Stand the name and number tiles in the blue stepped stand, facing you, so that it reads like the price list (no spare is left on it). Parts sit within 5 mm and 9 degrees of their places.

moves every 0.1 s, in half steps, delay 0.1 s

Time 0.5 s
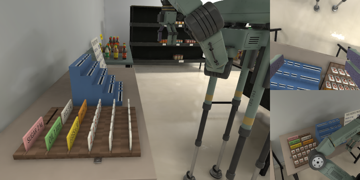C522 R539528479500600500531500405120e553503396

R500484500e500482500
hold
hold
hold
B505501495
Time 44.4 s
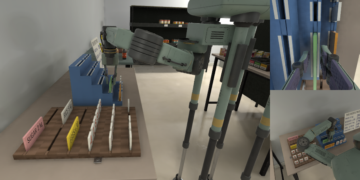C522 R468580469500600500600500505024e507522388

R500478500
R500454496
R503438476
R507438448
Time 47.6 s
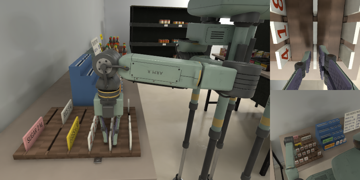C522 R480591365500600500600500505013e570537361

hold
hold
hold
hold
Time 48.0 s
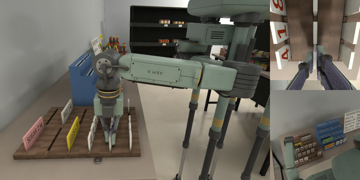C522 R480591365500600500600500505006e570537361

hold
hold
R500474500
R500446500
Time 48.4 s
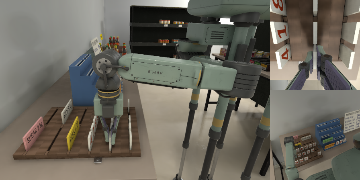C522 R480591365500600500600500505005e570537361

R500416502
R498400508
R496396530
R493404556
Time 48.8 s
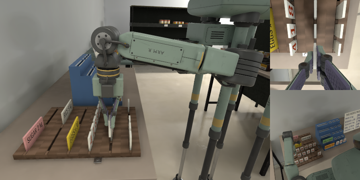C522 R480573366500600500600500505005e569530363

R493428585
R490448603
R490468611
R488478615
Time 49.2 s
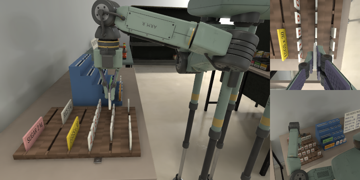C522 R478559384500600499600500505005e565520365

R488486615
R486490615
R486492619
R488494617e443466525
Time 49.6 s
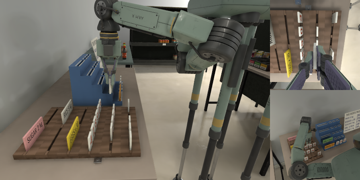C522 R475556409500600499600500505005e555514368

R488494617e437468527
R488492615e421494524
R488492617e413500529
R486494619e406504535
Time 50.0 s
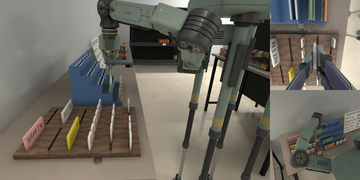C522 R473554433500600500600500505005e541508373

R486492619e404502543
R488492615e411496553
R488494617e405506561
R488496619e410502569
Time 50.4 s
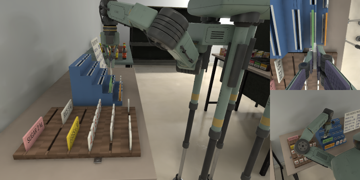C522 R470552457500600499600500505005e522508383

R488504619e416498575
R488512615e416512577
R490536603e424528570
R491562587
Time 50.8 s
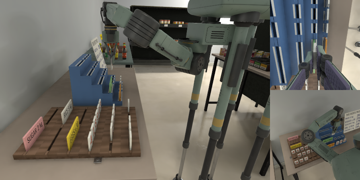C522 R468554482500600500600500505005e503509398

R493578552
R497580520
R498568500
R498546498
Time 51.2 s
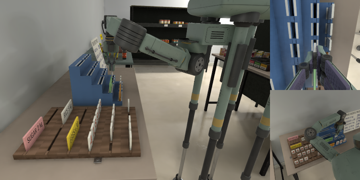C522 R467569492500600500600500505005e494515406

R500524498
hold
hold
hold
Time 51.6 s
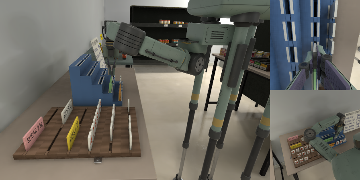C522 R467574491500600500600500505005e494518405

R500508500
R500516502
R500526502
R500528500
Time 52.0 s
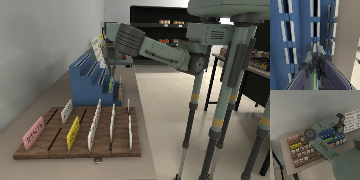C522 R467576492500600500600500505005e493519405

R500520500
hold
hold
R500500500
R500500500500500500518
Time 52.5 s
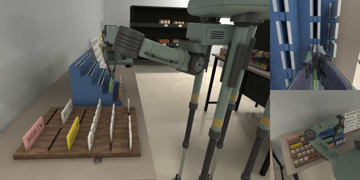C522 R467579492500600500600500505005e493520405

hold
hold
hold
hold
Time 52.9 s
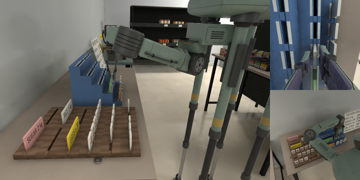C522 R467579492500600500600500505022e493520405

hold
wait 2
R500476500
R500450496
R503430476
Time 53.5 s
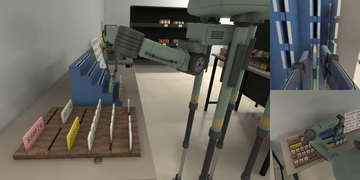C522 R467578492500600500600500505024e493520405

R507426450
R510444419
R514470397
R516494385
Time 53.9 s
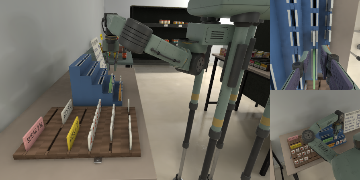C522 R468564482500600500600500505024e500515398

R516506381
R516512381
R516516383
R516518385e591518441
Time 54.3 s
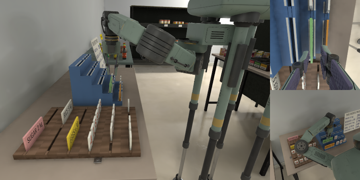C522 R471564458500600501600500505024e516520381

R514520387e597502451
R516526387e594512457
R516534389
R512550397
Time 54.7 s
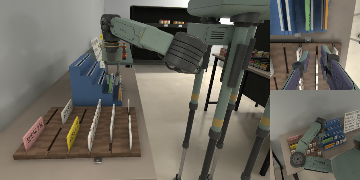C522 R475568434500600501600500505024e536523369

R509564413
R507576442
R504576472
R502566492
